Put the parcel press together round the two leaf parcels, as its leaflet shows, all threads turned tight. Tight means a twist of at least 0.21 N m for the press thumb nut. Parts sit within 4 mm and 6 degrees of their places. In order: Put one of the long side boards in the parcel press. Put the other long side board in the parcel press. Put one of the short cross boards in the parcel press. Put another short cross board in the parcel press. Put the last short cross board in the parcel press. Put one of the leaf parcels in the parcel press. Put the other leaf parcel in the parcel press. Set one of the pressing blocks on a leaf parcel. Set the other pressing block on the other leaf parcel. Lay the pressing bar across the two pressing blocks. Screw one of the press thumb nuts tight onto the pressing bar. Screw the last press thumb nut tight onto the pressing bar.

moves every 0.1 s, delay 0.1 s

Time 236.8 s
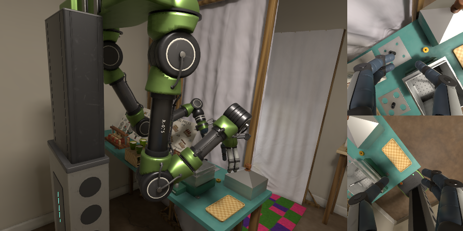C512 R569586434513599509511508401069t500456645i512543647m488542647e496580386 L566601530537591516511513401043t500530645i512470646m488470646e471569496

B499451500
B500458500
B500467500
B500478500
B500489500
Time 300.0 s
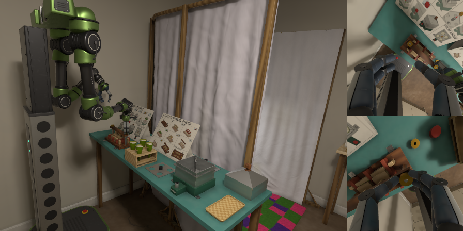C512 R418621628501600497527496404025t500478644i512517646m488522647e390563533 L367568666511599511596492475041t500529645i512471647m488472646e310563601

R496474496t500480502i500526500m500518500
R487460487501497500500t500481502i500528500m500519500
R475451476502493501500i500516500m500513500
R465451467502489501500i500506500
R461456463502488501500
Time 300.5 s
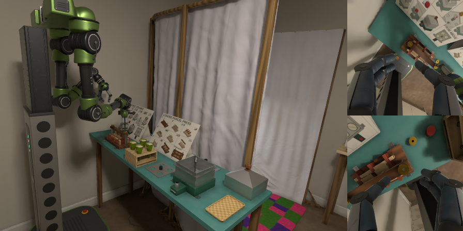C512 R413608624501600498531498405069t500457646i512544646m488542647e387563527 L367569667511599511596492475041t500529645i512471647m488472646e310563601

R465467467501489501500i500499500
R473476474501492501500
R483486484
R491493492500497501500
hold
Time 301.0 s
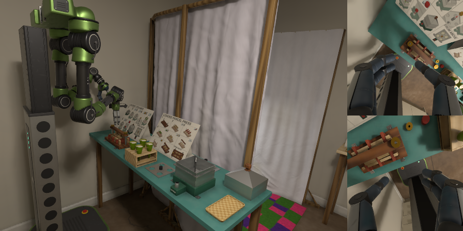C512 R401597614501600501542500409070t500456646i512543646m488543647e384563518 L367568666511599511596492475041t500529645i512471647m488472646e310563601

hold
hold
hold
hold
hold
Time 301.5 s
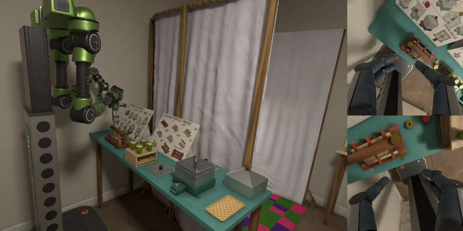C512 R401596614500600500543500410070t500456646i512543646m488543647e384563518 L367568666511599511596492475041t500529645i512471647m488472646e310563601

R499500498
hold
hold
hold
hold
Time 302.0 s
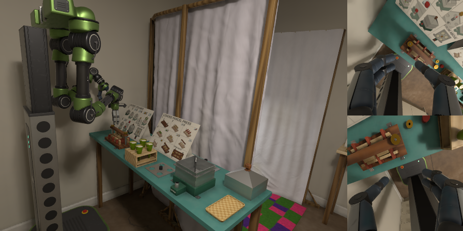C512 R401597613500600500543500410070t500456646i512543646m488543647e384563517 L367568666511599511596492475041t500529645i512471647m488472646e310563601

done
